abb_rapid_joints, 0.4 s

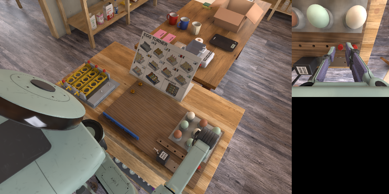R joints 99 100 -79 105 -77 98 -3, 559 -338 58, 0 0 -100, 19 -98 0, 30. Torso joints 619. Base. Camera 144 -388 985, 44 41 -80, 73 -68 4
MoveAbsJ [99.3,100.1,-78.9,105.4,-77.0,97.9,-2.8], vmax, fine, tool0;
g_MoveTo 29.8;
Set_torso [619.2];
Set_base [0.0,0.0,0.0];

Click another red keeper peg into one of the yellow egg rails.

MoveAbsJ [99.4,99.6,-79.5,105.9,-77.7,97.3,-2.6], vmax, fine, tool0;
Set_base [-0.1,-0.1,0.0];
